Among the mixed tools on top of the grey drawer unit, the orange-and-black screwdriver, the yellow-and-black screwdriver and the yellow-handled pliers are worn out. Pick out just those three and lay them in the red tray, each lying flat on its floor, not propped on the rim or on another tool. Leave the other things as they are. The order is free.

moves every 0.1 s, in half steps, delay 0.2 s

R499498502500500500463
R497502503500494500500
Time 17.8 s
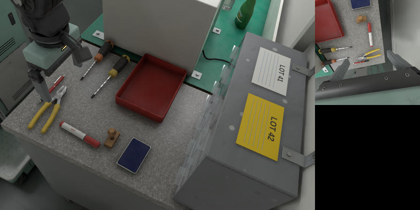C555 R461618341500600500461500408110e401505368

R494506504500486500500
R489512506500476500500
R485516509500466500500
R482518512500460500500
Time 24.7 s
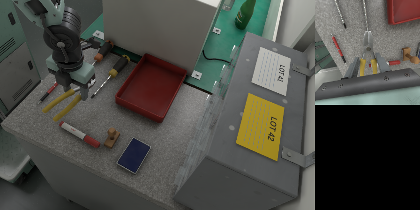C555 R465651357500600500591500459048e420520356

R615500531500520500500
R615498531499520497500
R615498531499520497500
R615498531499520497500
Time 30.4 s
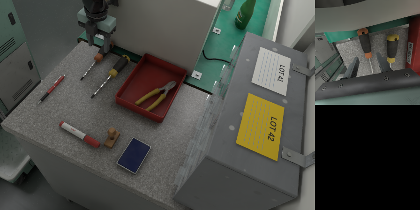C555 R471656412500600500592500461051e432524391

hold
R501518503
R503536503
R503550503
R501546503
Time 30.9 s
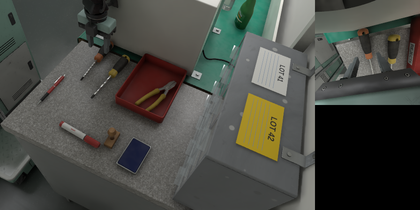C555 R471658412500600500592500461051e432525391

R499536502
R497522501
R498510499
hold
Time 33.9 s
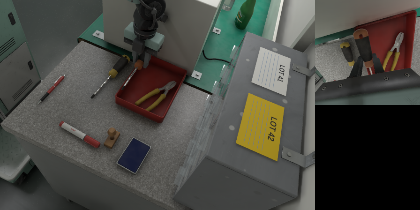C555 R508651393499600500591501459028e443539376

hold
hold
hold
R499520502498502499500
R499542502
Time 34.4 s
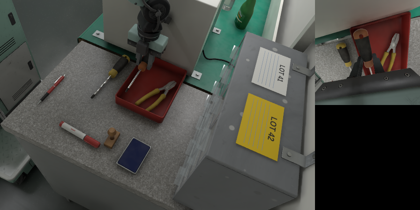C555 R511651392500600500591500459028e444541376

R498564504
R499564502
R499550502
R498532499501500498510
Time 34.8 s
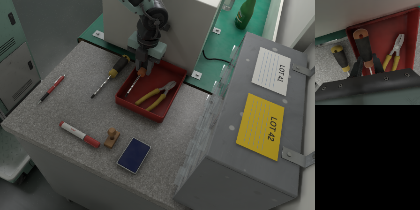C555 R511660392500600499591500458028e447545377

R497514501500500500506
R497504501500500500500
hold
hold
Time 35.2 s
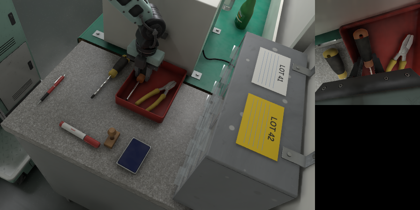C555 R511666392500600500591500458028e449550377

hold
hold
hold
R500468500
R496440500
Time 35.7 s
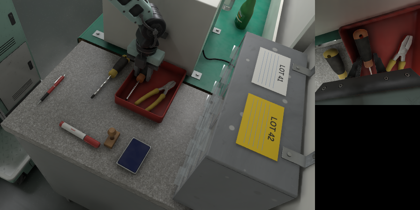C555 R511666392500600500591500458034e449550377

R476420505500502500500
R448426508500504500500
R418448512500506500500
R402476514500508500517
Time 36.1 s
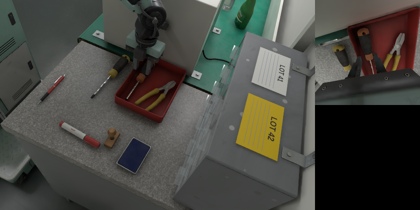C555 R508656392500600500590500457034e446544376

R404502515
R420516513500506500500
R447524507
R470526504
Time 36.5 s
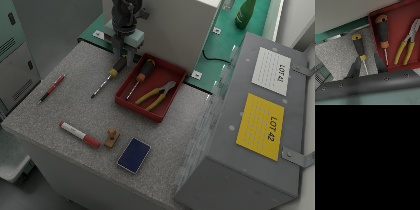C555 R491652395500600500589499454051e437530378

R488518501
hold
hold
hold
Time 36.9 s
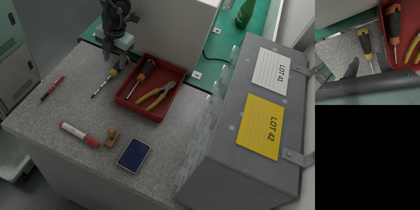C555 R486656395500600500588500452051e436529380

R500516500
R500536500
R498548499
R497546501
R499534502500500500500
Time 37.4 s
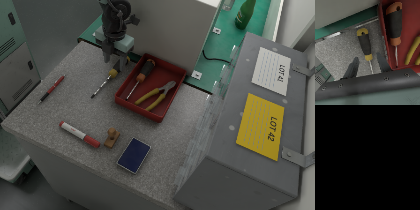C555 R486659395500600500588500452051e438531380

R499522502
R500510500
hold
hold
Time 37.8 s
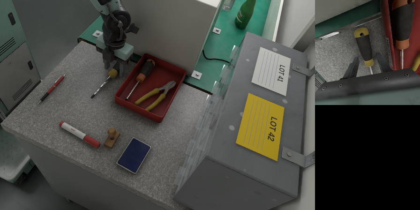C555 R486667395500600500588500452051e442536380

R497498501500500500460
R497498501500500500460
R499498502500500500460
hold
R499498502500500500462
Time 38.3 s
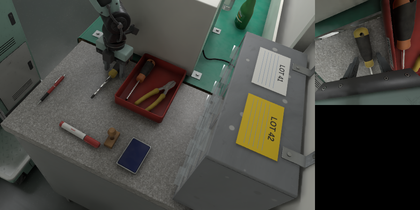C555 R486667395500600500588500452051e442537380

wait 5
R497458501
R504420500
R534404493500506500500
R566422485500510500500
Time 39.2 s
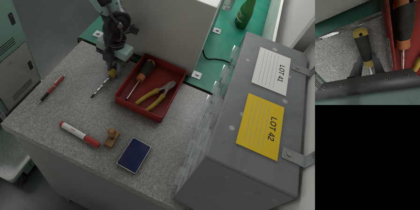C555 R486666395500600500588500452028e441536380

R599454478500516500500
R615480476500518500500
R615498476500518500500
R606502477499516497500
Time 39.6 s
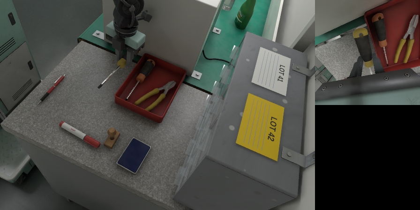C555 R497650393500600500585500447028e438532377

R582502482499512497500
R558500488499510497500
R531498494
R512498499500502500500
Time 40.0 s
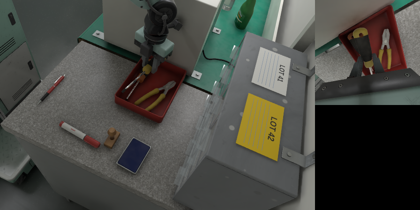C555 R517651388500600500579500439028e447545377

hold
hold
hold
R497510501
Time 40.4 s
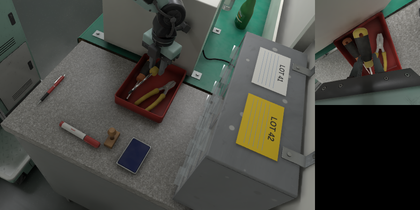C555 R521651387500600500577500437028e448548377

R497524501
R497546501
R497560501
R497558501
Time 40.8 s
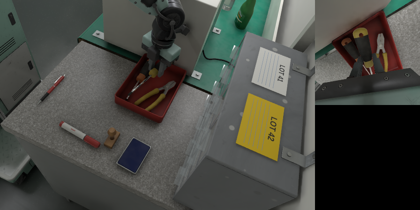C555 R521654387500600500577500437028e449550377

R497544501
R499526502
R499516502500500500510
R499506502500500500507
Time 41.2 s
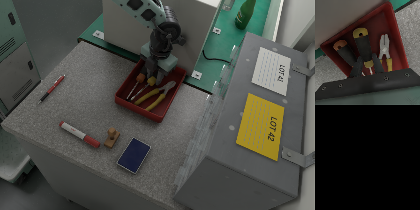C555 R521664387500600500577500437028e452556377

hold
hold
hold
hold
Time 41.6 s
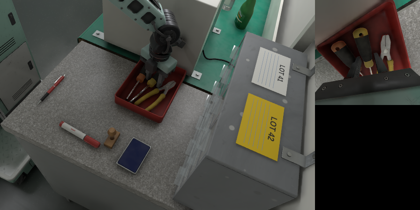C555 R521666387500600500577500437038e452557377

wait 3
R498468499
R498436499
R498400499
R497386497500500500540
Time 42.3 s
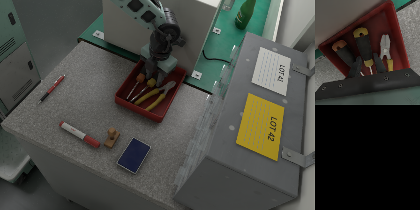C555 R521663387500600500577500437035e452557377

R498384490500500500540
R496394485500500500540
R495418487500500500540
R495444491500500500540
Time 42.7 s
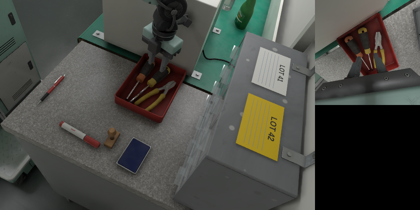C555 R520642386500600500577500437052e446545376

R498470495500500500535
hold
hold
hold
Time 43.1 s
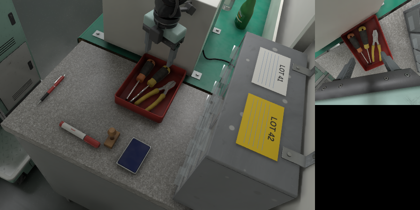C555 R520633384500600500578500437080e443539375

hold
hold
hold
hold
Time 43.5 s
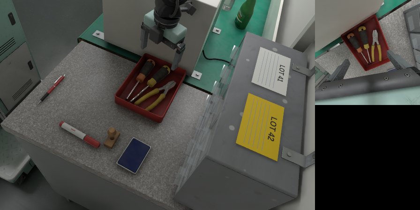C555 R520633384500600500578500437110e443539375

hold
hold
hold
hold
